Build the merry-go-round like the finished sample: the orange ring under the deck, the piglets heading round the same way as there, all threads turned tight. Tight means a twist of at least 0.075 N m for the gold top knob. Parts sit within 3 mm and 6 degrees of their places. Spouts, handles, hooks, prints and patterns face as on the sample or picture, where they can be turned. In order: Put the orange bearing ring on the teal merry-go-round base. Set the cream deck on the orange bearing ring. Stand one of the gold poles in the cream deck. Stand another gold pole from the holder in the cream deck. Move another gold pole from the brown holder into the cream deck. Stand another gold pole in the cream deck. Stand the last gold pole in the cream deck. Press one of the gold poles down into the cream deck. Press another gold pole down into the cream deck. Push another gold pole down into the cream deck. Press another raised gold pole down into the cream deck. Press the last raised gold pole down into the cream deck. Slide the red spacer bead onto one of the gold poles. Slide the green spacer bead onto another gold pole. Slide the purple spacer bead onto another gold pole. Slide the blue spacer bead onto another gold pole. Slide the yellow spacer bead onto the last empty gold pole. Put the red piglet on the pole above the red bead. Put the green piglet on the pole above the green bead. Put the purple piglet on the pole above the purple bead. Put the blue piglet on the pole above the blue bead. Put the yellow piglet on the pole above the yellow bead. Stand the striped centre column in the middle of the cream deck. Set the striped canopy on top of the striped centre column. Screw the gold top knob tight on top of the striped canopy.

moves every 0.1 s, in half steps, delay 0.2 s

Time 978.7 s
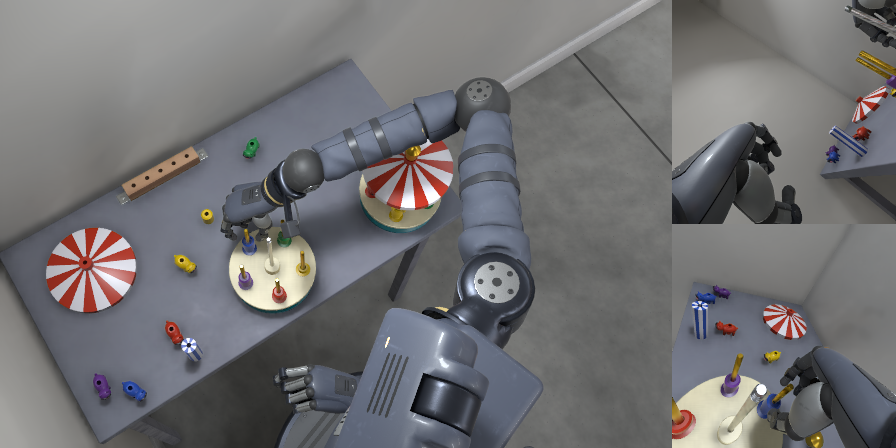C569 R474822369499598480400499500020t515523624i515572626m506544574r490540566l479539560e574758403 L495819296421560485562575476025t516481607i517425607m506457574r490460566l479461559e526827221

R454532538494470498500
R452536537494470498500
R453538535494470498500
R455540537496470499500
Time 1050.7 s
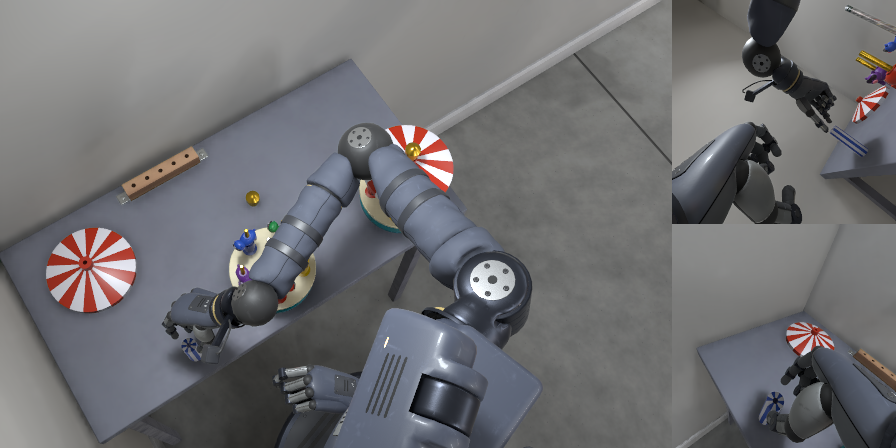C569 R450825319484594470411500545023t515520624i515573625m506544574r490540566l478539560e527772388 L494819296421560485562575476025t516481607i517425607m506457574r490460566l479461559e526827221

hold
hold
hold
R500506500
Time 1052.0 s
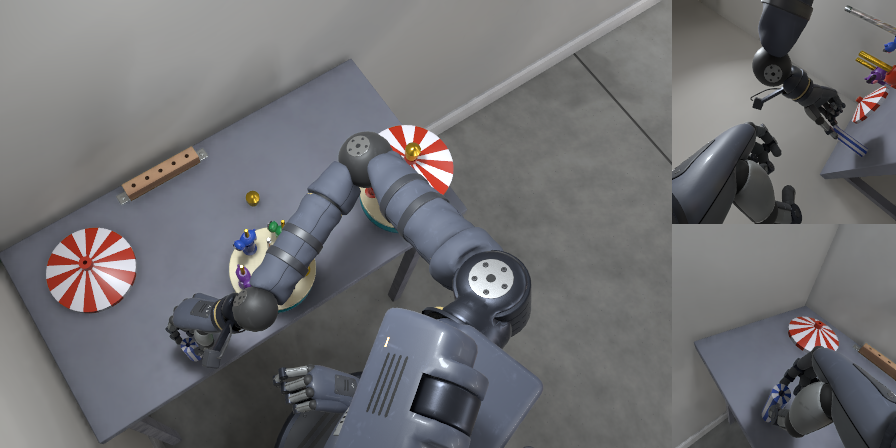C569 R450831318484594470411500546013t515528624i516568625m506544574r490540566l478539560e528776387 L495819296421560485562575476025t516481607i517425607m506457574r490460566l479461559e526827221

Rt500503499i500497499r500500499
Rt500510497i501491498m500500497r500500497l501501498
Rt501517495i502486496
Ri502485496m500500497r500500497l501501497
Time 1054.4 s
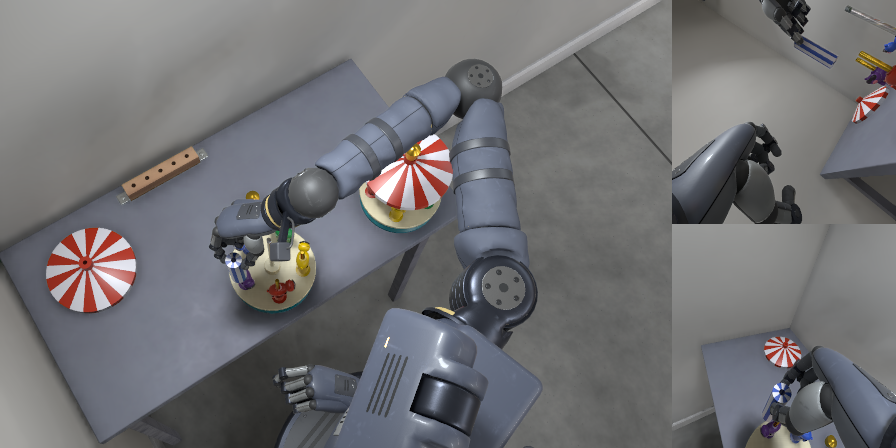C569 R475784346489594468403497526009t515531624i515566625m507545563r490542556l478542551e567746403 L495819296421560485562575476025t516481607i517425607m506457574r490460566l479461559e526827222

R540472548500490500500e564492489
R525488530
R513500516501498498500
R505504506
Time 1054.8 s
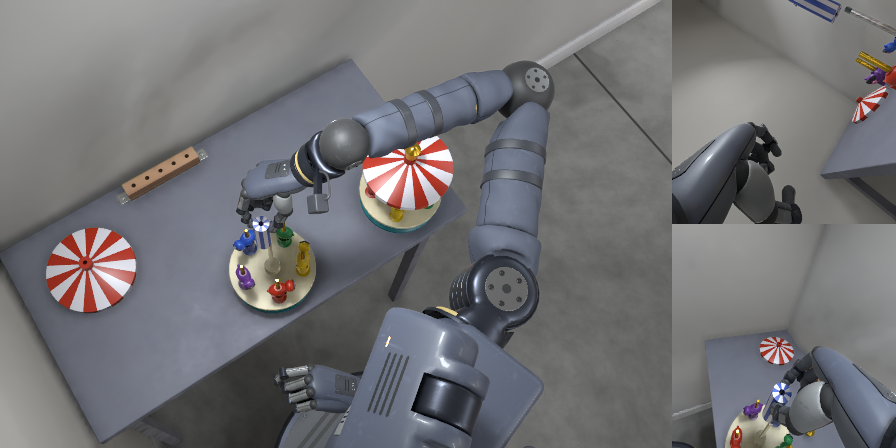C569 R486776358490594467402496519009t515531624i515566625m507545563r490542556l478542551e587744402 L495819296421560485562575476025t516481607i517425607m506457574r490460566l479461559e526827221

hold
R500500500
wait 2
R498506499499498502500
R498512499
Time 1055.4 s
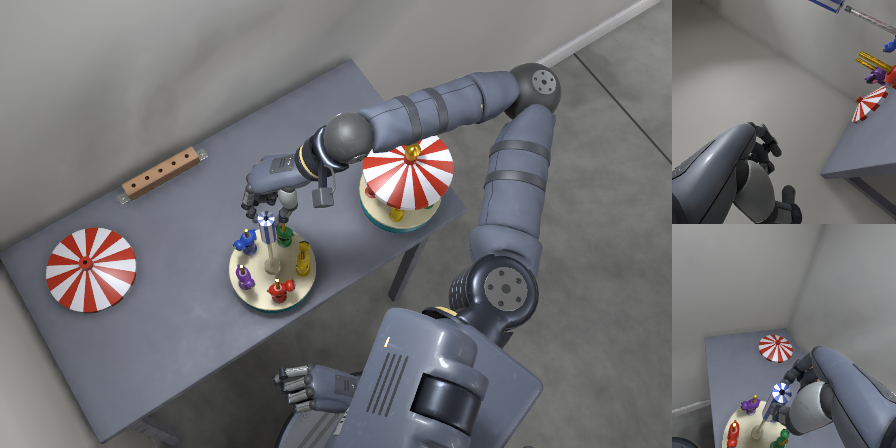C569 R487776359491594467402497518009t515531624i515566625m507545563r490542556l478542551e590744401 L495819296421560485562575476025t516481607i517425607m506457574r490460566l479461559e526827221

R500514500500498500500
R501512498
R501510498
R500510500
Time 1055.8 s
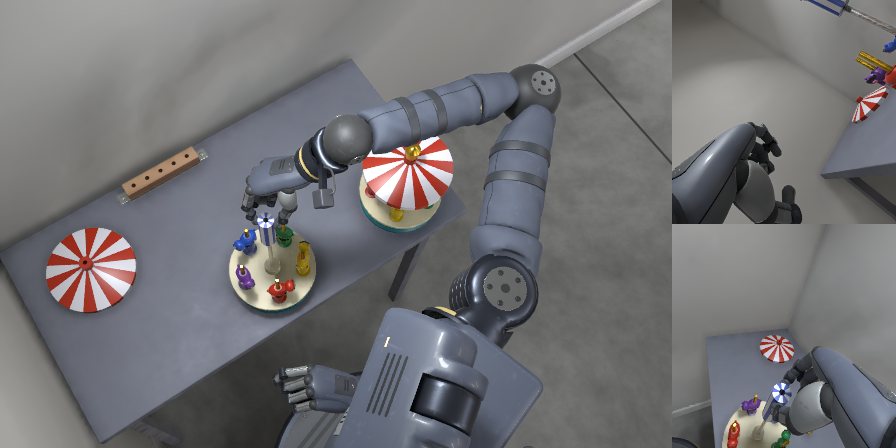C569 R487778359491594466401496517009t515531624i515566625m507545563r490542556l478542551e590745401 L495819296421560485562575476025t516481607i517425607m506457574r490460566l479461559e526827221

hold
R500502500
hold
hold
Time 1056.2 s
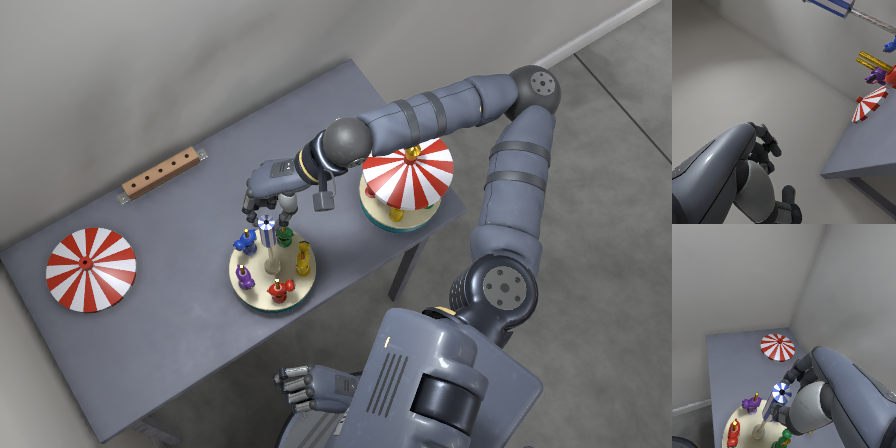C569 R487780359491594467401496517009t515531624i515566625m507545563r490542556l478542551e590746401 L495819296421560485562575476025t516481607i517425607m506457574r490460566l479461559e526827221

R500516500
R500534500
R503546500
R501552498
R500562500
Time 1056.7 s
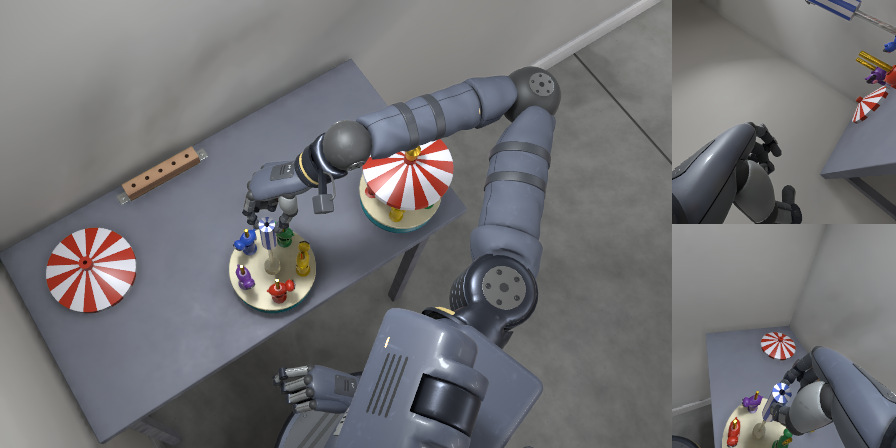C569 R487784359491594467401497517009t515531624i515566625m507545563r490542556l478542551e590747401 L495819296421560485562575476025t516481607i517425607m506457574r490460566l479461559e526827221

R500568500
R500570500
R500570500
R500568500e499516502
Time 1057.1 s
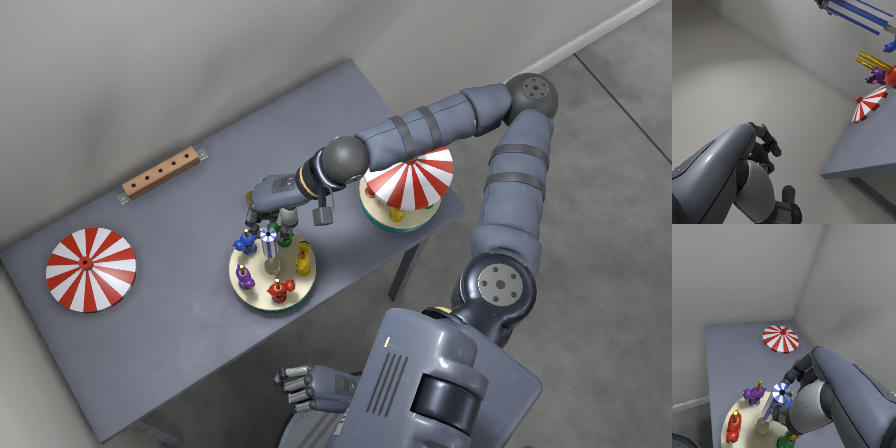C569 R487797359491594466401497517009t515531624i515566625m507545563r490542556l478542551e591752401 L495819296421560485562575476025t516481607i517425607m506457574r490460566l479461559e526827221

R500560500
R500544500502502501500
R501530498t501512497i502488497
R501514498500500500500t500504499i500496499
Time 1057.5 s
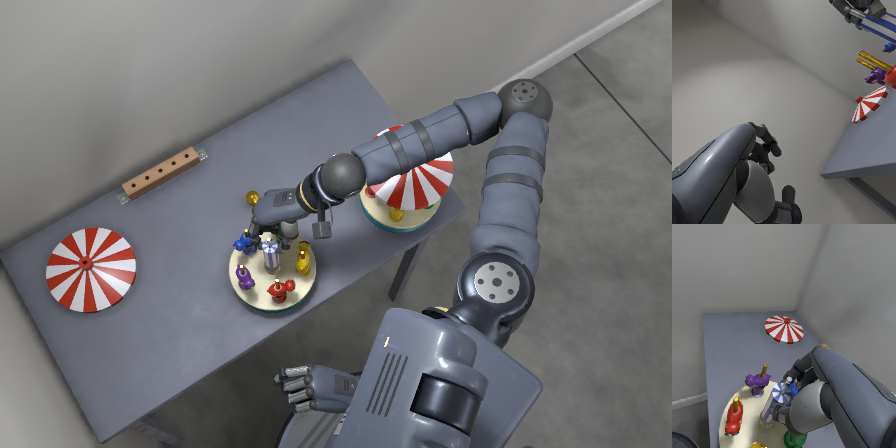C569 R487810359491594466401497517009t515531624i515566625m507545563r490542556l478542551e590756401 L495819296421560485562575476025t516481607i517425607m506457574r490460566l479461559e526827221

R500504500t500499500i500501500
Rt500498500i500502500
Rt500497500i500503500
Rt500496500i500504500
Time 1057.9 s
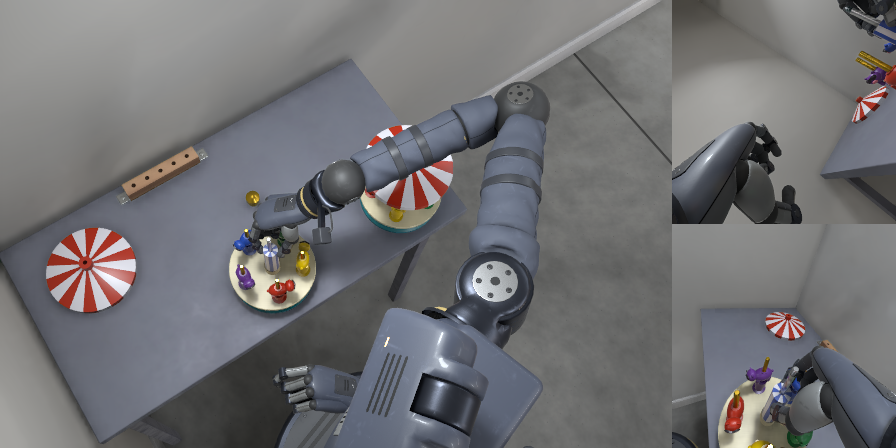C569 R487815359491594467402496517011t515530624i515567625m507545563r490542556l478542551e590757401 L495819296421560485562575476025t516481607i517425607m506457574r490460566l479461559e526827221

Rt500492500i500506500m500499505r500500503l500499501
Ri500503500m500498507r500499504l501497503
Ri500502500m500498508r500500506l500499504
Rm500500506r500499504l500499503
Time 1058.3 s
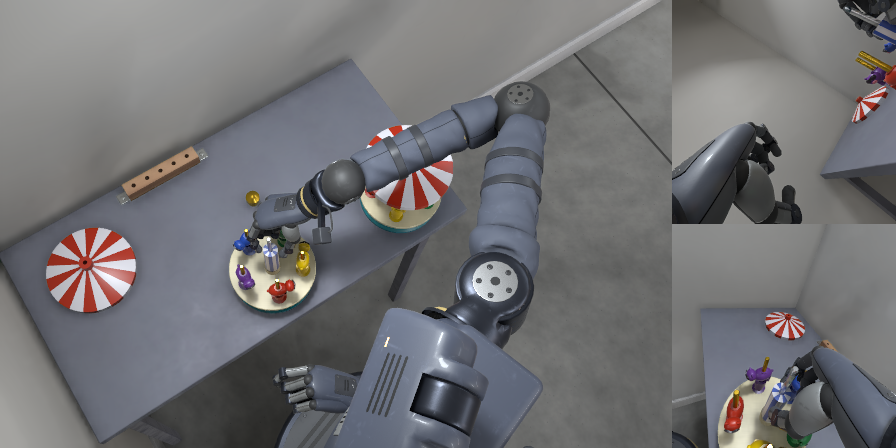C569 R487815359491594467402496517019t515524624i515572625m507544565r490542557l478541552e590757401 L495819296421560485562575476025t516481607i517425607m506457574r490460566l479461559e526827221

Rt500499500m500501504r500500504l500500502
Rm500501503l500500502
Rl501500502
Rr500500502
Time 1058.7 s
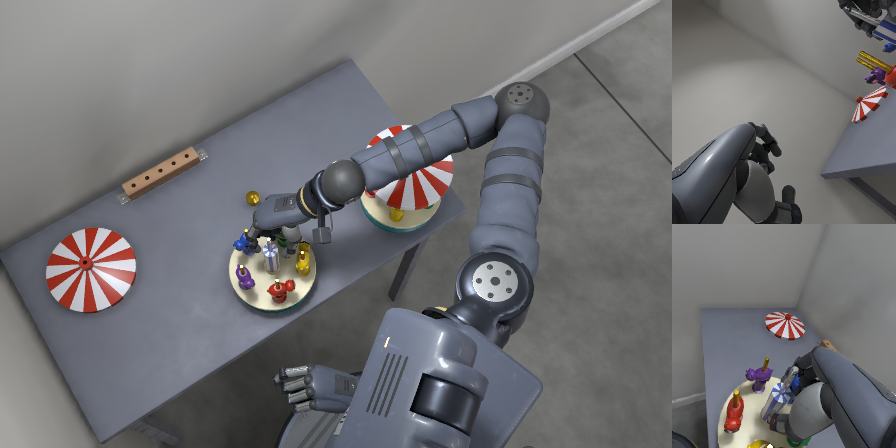C569 R487815359491594467402496517022t515521624i515573625m507543572r490541562l478540555e590757401 L495819296421560485562575476025t516481607i517425607m506457574r490460566l479461559e526827221

Rl501500502
R500496500r500499501l500500502
R500478503r500499501
R500460507t500501500
R495454528t500505499i500495499m500500499
R485458543500502500500t501500500i499500500m499500500
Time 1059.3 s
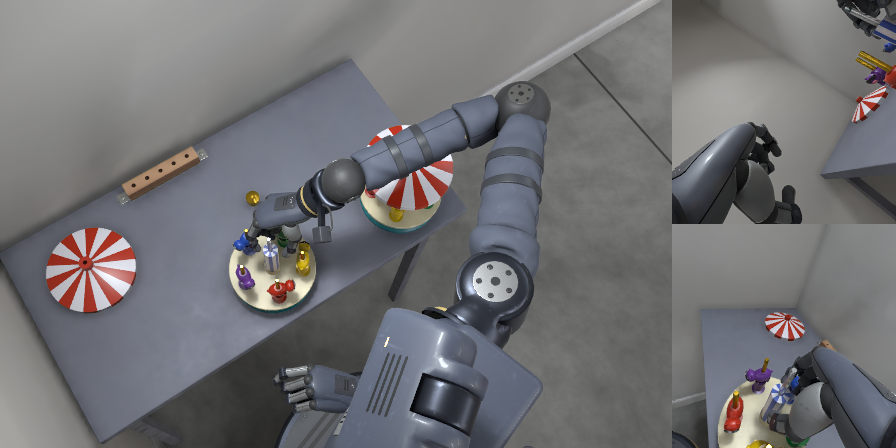C569 R487813360491594467402496517022t515521624i515573625m507544574r490541565l479540559e590757401 L495819296421560485562575476025t516481607i517425607m506457574r490460566l479461559e526827221

R459476534501506498500t500499500i500499500
R434498514501506498500i500501501m500500501
R415510499503506500500e410502513
R410516493504508498500
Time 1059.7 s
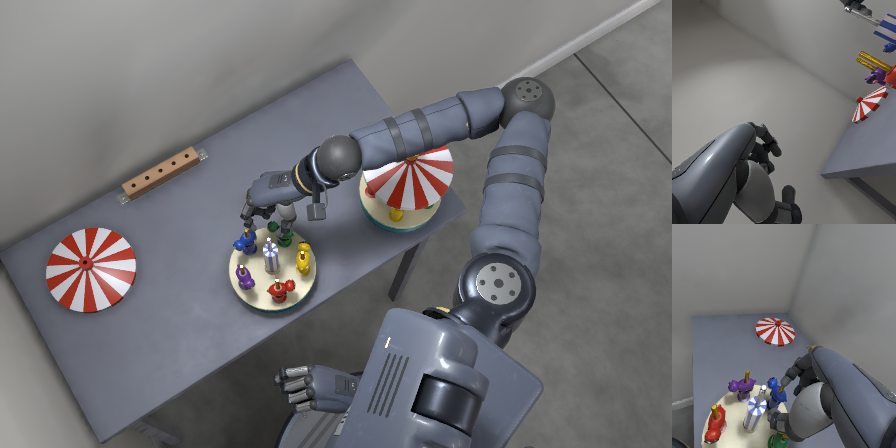C569 R483805366490594467402497519020t515522624i515572625m506544574r490540566l478540559e588754401 L495819296421560485562575476025t516481607i517425607m506457574r490460566l479461559e526827221

R402518490504510498500
R398522489504512498500
R395524490503510500500
R395526490503510500500
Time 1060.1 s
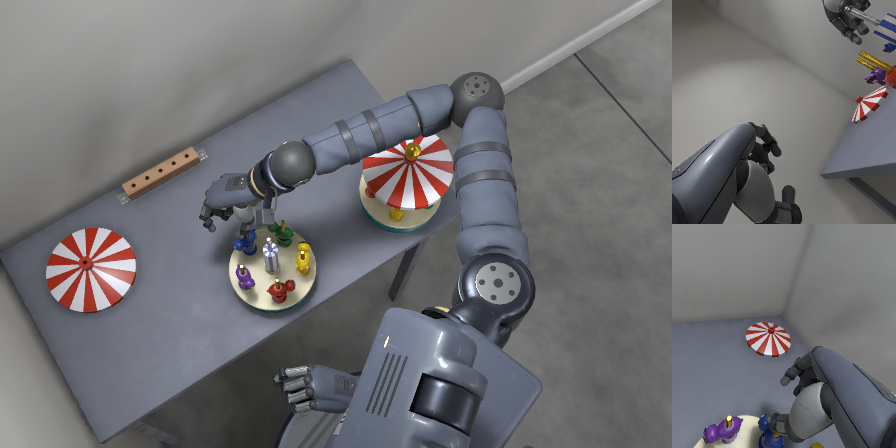C569 R467808366490595469403498523022t515521624i515572626m506543574r490540566l478540559e568755403 L494819296421560485562575476025t516481607i517425607m506457574r490460566l479461559e526827221

R395530490506510499500
R398532489506512499500e399514463
R398536489503512500500e402516455
R399540490503510500500e405520448
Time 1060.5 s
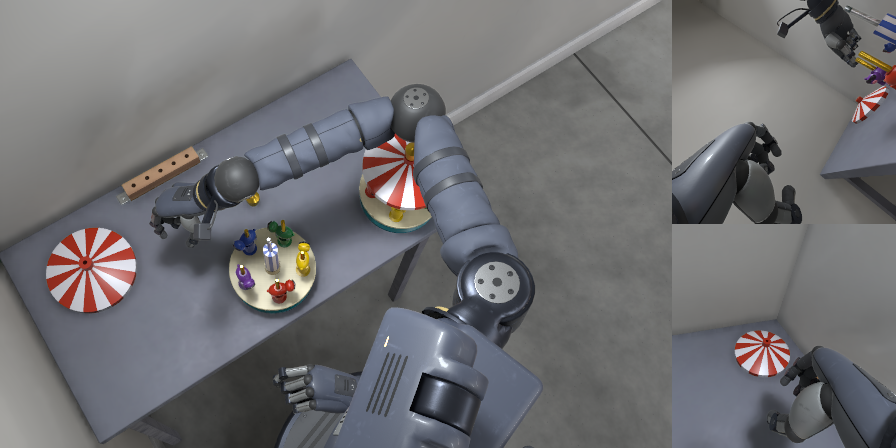C569 R441814364490596472405499531022t515521624i515572626m506543574r490540566l478540559e544760399 L495819296421560485562575476025t516481607i517425607m506457574r490460566l479461559e526827221

R401544491504510498500
R401544491504510498500
R402542490503510500500
R409542490504510501500
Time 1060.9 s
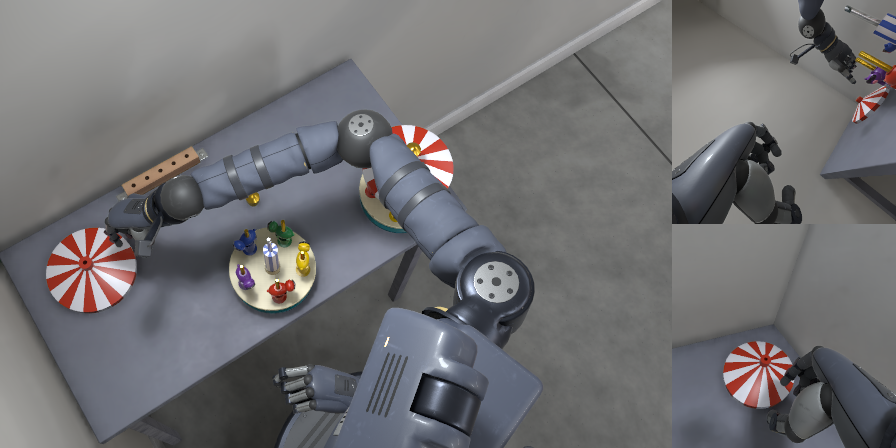C569 R419822362490596475408500538022t515521624i515572626m506543574r490540566l478540559e523763388 L495819296421560485562575476025t516481607i517425607m506457574r490460566l479461559e526827221

R429542494504508501500
R449542496503506500500
R471534499
R490524500
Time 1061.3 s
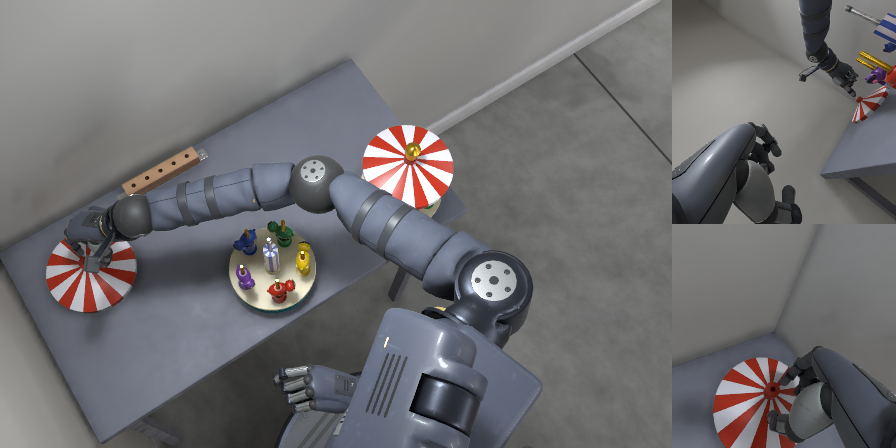C569 R400831360489597477410500544022t515521624i515572626m506543574r490540566l478540559e506769370 L494819296421560485562575476025t516481607i517425607m506457574r490460566l479461559e526827221

R498512503502502501500
hold
hold
hold
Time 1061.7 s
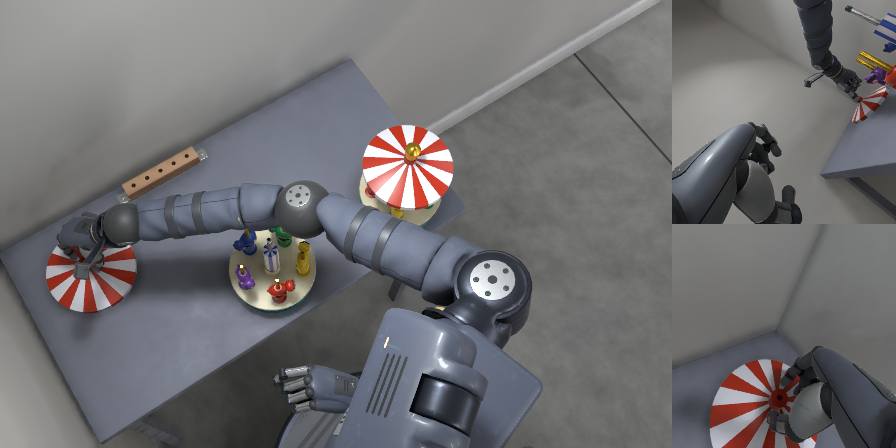C569 R396837360489597478411500546022t515521624i515572626m506543574r490540566l478540559e502772362 L495819296421560485562575476025t516481607i517425607m506457574r490460566l479461559e526827221

R502508501
R502514501t500504500i500494499
R502512501t500505500
Ri500494500
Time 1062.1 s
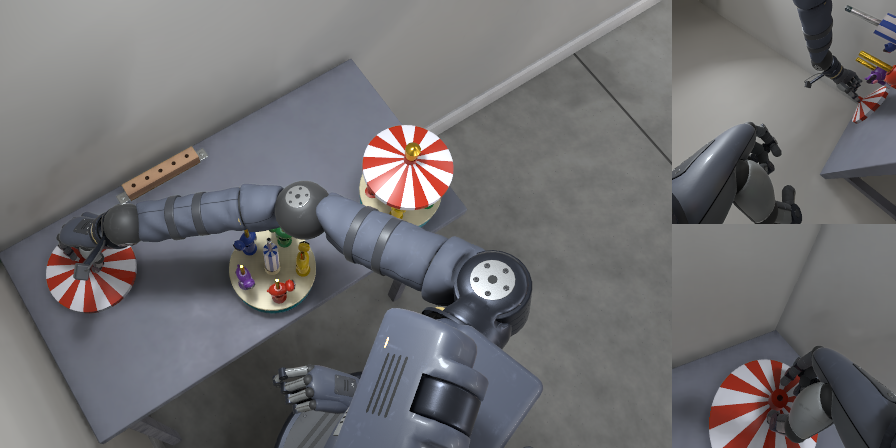C569 R396837360489597479411500546022t515521624i515572626m506543574r490540566l478540559e502773362 L495819296421560485562575476025t516481607i517425607m506457574r490460566l479461559e526827221

Rt500504500i500496500
Rt500503500i500496500
Rt500503500i500495500
Rt500504500i500495500
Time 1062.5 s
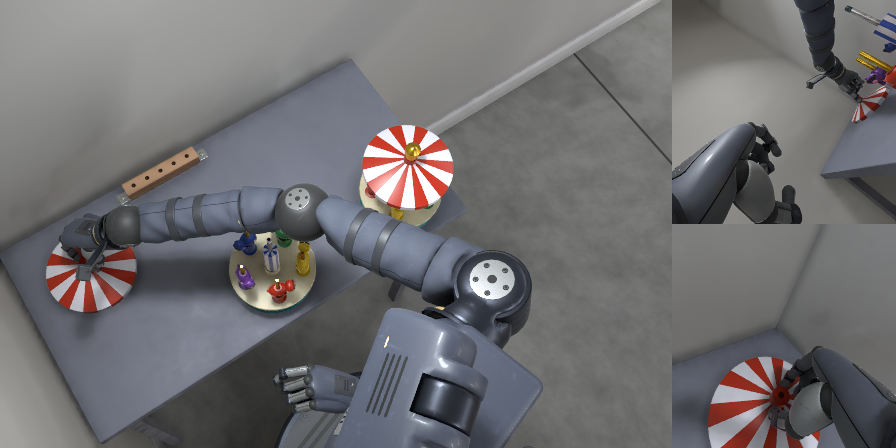C569 R397839360489597479411500546014t515525624i515567625m506543574r490540566l478540559e502773361 L495819296421560485562575476025t516481607i517425607m506457574r490460566l479461559e526827221

Rt499500500i500499500
Rt500508498i501492497m500500499r500500499
Rt501516495i502485494m500500497r500500497l500500498
Rt502522493i503480492l501500497
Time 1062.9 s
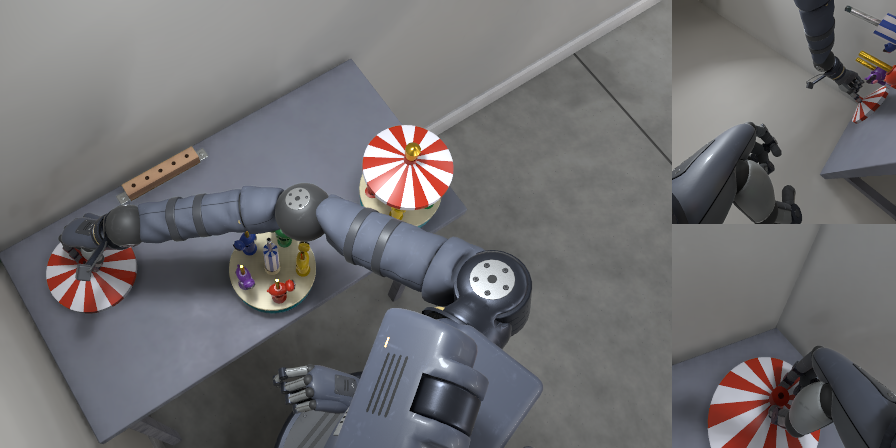C569 R397839360489597479411500546011t515527625i515563626m506543574r490540566l478540559e502773361 L495819296421560485562575476025t516481607i517425607m506457574r490460566l479461559e526827221

Rm500500497r500500497
Rm500500497r500500497l501501498
Rm500500497l501500498
Rt503521493m500500497r500500497l500500498
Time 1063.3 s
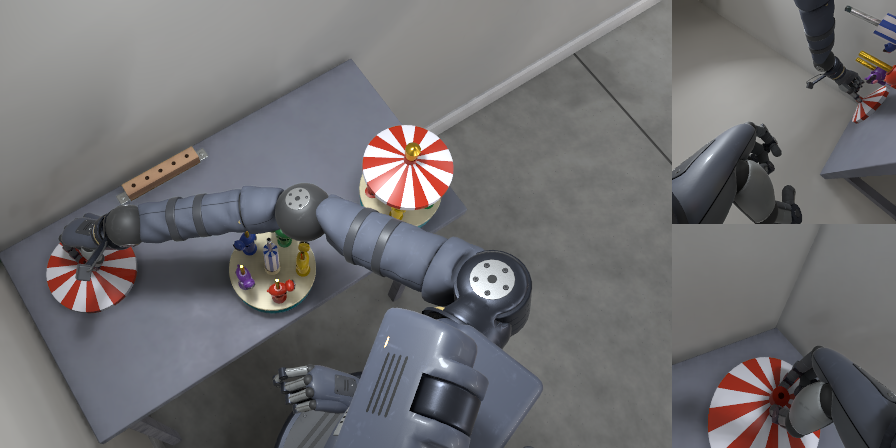C569 R397839360489597479411500546009t515529624i515562625m507544571r491540562l479540556e502773361 L495819296421560485562575476025t516481607i517425607m506457574r490460566l479461559e526827221

R500496500
R500478500m500500497r499500497l500500498
R502456501500498500500
R512440501500494500500m500500497r500501498l500501498e516464540
R526434498500490500500e525458554
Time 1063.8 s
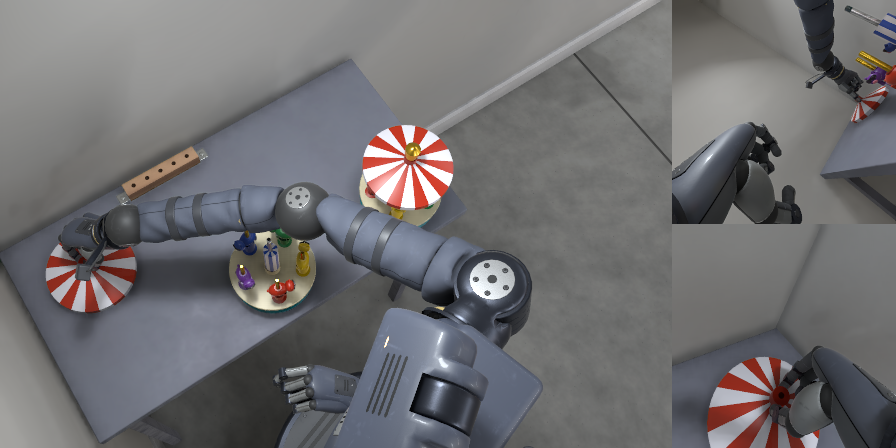C569 R396837360489597479411500546008t515529624i515562625m507544568r490540559l479540554e502773362 L494819296421560485562575476025t516481607i517425607m506457574r490460566l479461559e526827221

R543434501500488500500m500500497r500501499l500501498
R556436500498488499500
R566440500498488499500m500501498r499501499l500501499
R569440499500488500500
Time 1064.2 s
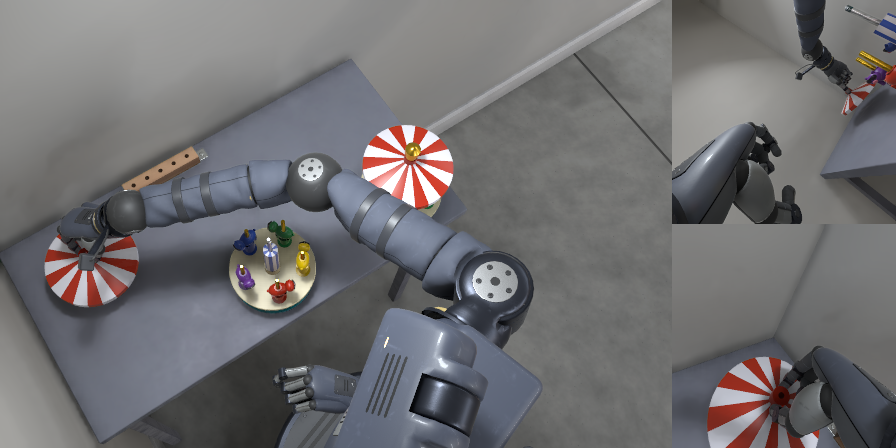C569 R402824360490597479408499540008t515529624i515562625m507544564r490541557l478541552e508765373 L494819296421560485562575476025t516481607i517425607m506457574r490460566l479461559e526827221

R573438500500486500500
R579432499498484499500e565462553
R582432499498484499500e569462548
R583432500498484499500e566466542
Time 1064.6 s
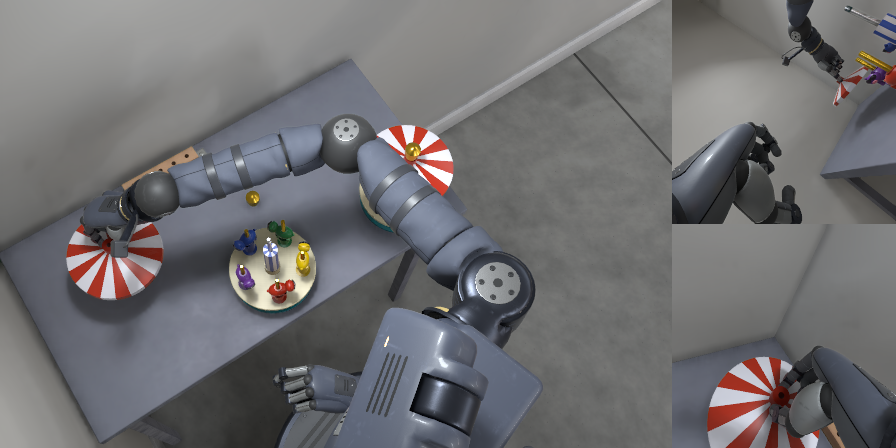C569 R416811360492597478405499532009t515529624i515562625m507545562r490542556l478542551e521758387 L494819296421560485562575476025t516481607i517425607m506457574r490460566l479461559e526827221

R583436500498484499500e568468538
R586440499500486497500
R590444500500486497500
R593452500500484500500
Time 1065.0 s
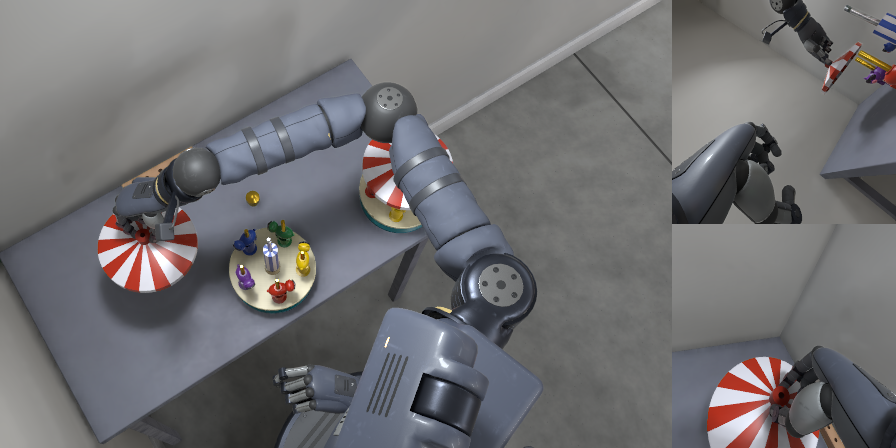C569 R434796360494597477402499521009t515529624i515562625m507545562r490542556l478542551e536750396 L495819296421560485562575476025t516481607i517425607m506457574r490460566l479461559e526827221

R595458501500484500500
R598460500498484499500
R600464500498484499500
R598468500498484499500e589488506
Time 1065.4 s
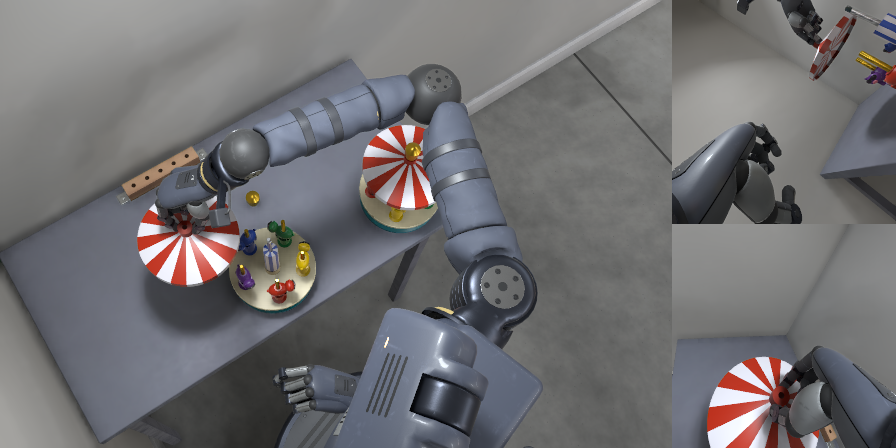C569 R452787359496597477401499512009t515529624i515562625m507545562r490542556l478542551e554746402 L495819296421560485562575476025t516481607i517425607m506457574r490460566l479461559e526827221

R593476500500484497500
R586488499500484497500
R564506499498486499500
R540522502500490500500
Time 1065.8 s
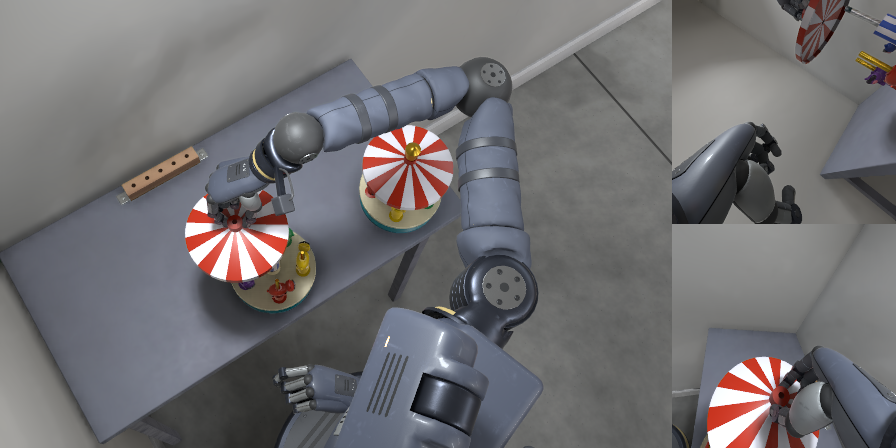C569 R476779359500597476400500499009t515529624i515562625m507545562r490542556l478542551e573745403 L495819296421560485562575476025t516481607i517425607m506457574r490460566l479461559e526827221

R519528501500494500500
R504524501
R500514500498498499500
hold
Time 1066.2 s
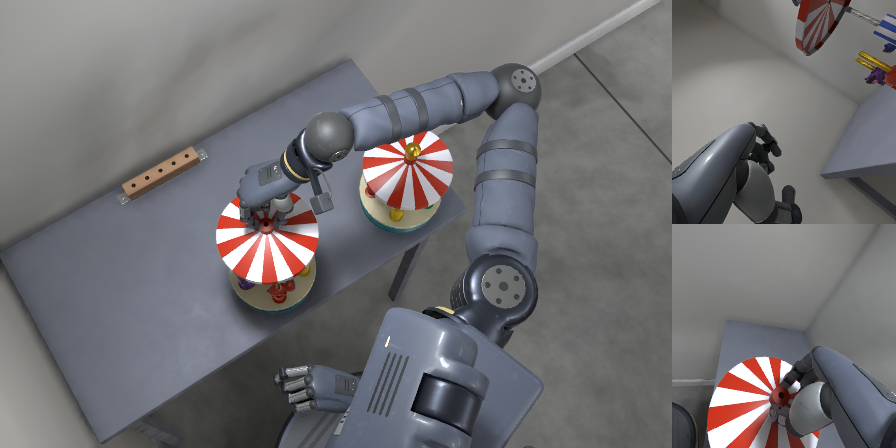C569 R486782359501597477400500492009t515529624i515562625m507545562r490542556l478542551e583747403 L495819296421560485562575476025t516481607i517425607m506457574r490460566l479461559e526827221

hold
hold
R498506499502500501500
R498514499
R500516500502500501500
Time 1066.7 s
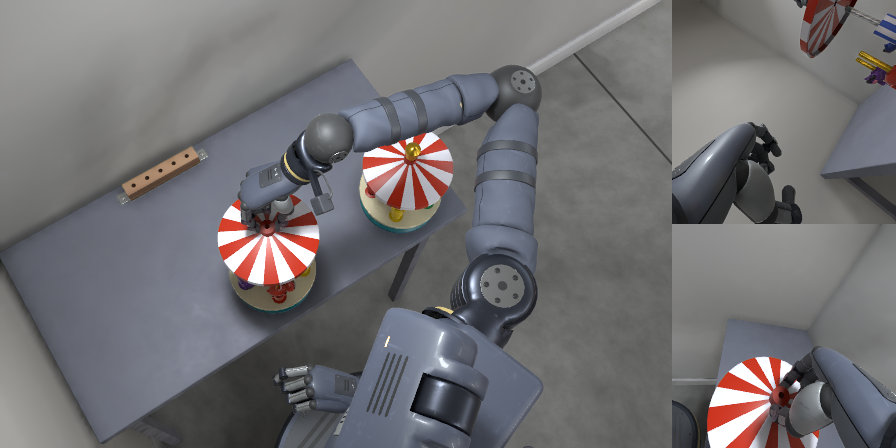C569 R486784359502597476400500491009t515529624i515562625m507545562r490542556l478542551e583748403 L495819296421560485562575476025t516481607i517425607m506457574r490460566l479461559e526827221

R502516501503500502500
R503514500
R501512498
R498512499
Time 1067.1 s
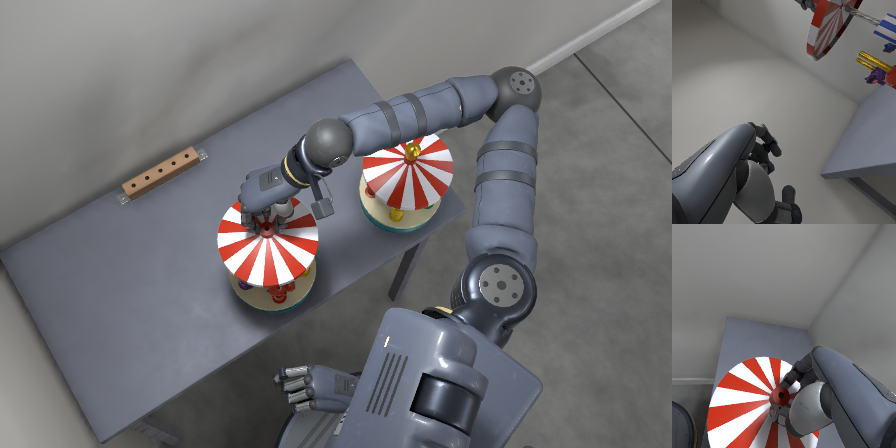C569 R486788359501597478400499491009t515529624i515562625m507545562r490542556l478542551e584749402 L495819296421560485562575476025t516481607i517425607m506457574r490460566l479461559e526827221

R500512500
hold
hold
hold
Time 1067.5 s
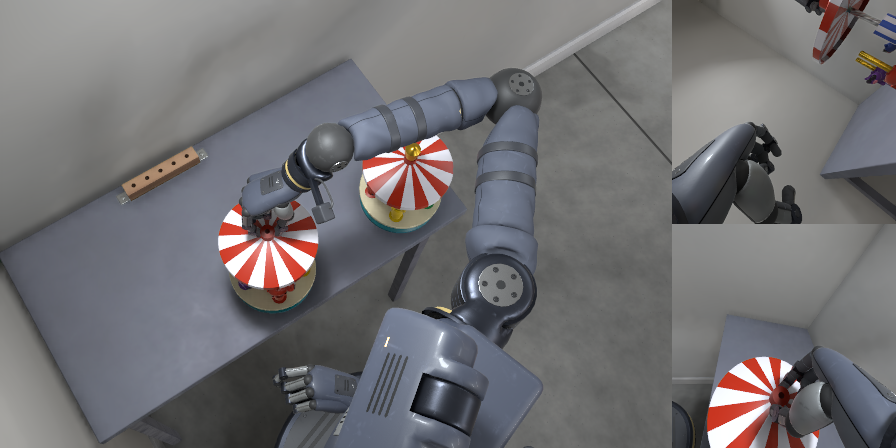C569 R486790359501598478400499491009t515529624i515562625m507545562r490542556l478542551e584750402 L495819296421560485562575476025t516481607i517425607m506457574r490460566l479461559e526827221

R500516500
R500534500
R500544500
R500546500
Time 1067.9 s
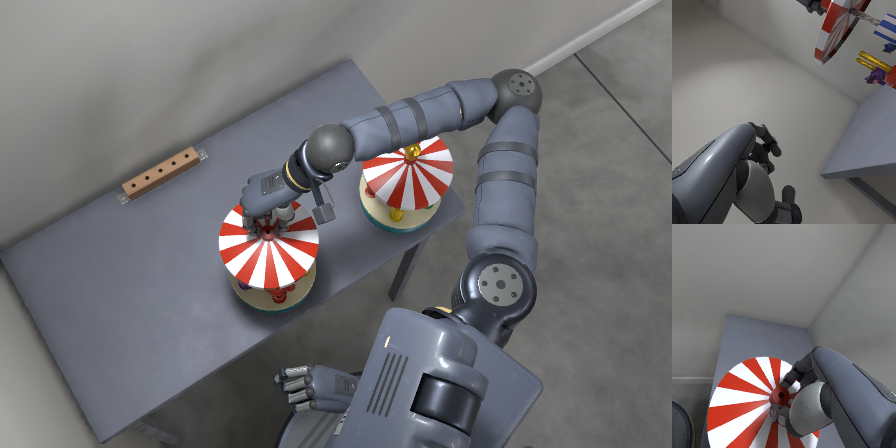C569 R486792359501598478400499491009t515529624i515562625m507545562r490542556l478542551e585751402 L495819296421560485562575476025t516481607i517425607m506457574r490460566l479461559e526827221

R500540500
R500528500t502516495i502486495r500501499e500502500
R500514500t501505499i501495499r500501500
R500504500t500499500i500501500r500499500
